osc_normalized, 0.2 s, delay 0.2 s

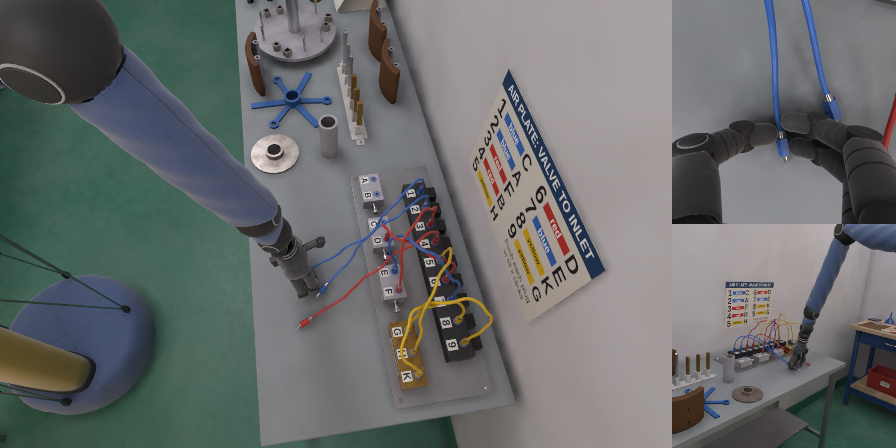R 142 -982 7, 8 -18 -98, -91 -41 0, 6, tips 0 -18 159, 15 6 160, -15 16 160. Base. Camera -246 -1127 1041, 46 8 -88, 14 -99 -1

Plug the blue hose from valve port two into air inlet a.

[-0.004, 0.001, 0.089, 0.000, 0.000, 0.000, 1.00, 0.000, 0.008, -0.002, 0.000, 0.000, 0.000, 0.000, -0.010, -0.004, 0.000, 0.000, 0.000]
